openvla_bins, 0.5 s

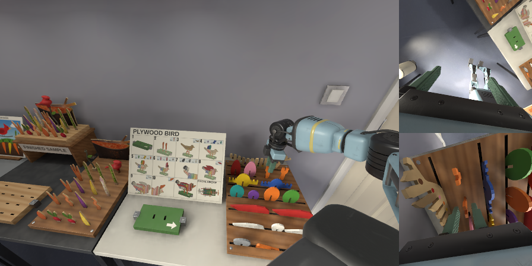R 327 159 739, -1 85 53, -13 53 -84, 28. L -401 112 84, 0 85 53, 88 -25 40, 110. Base. Head -28 32. Camera 599, 0 -85 -53

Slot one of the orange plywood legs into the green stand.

128 133 131 128 128 128 0 128 128 128 128 128 128 255 128 128 128 128 128
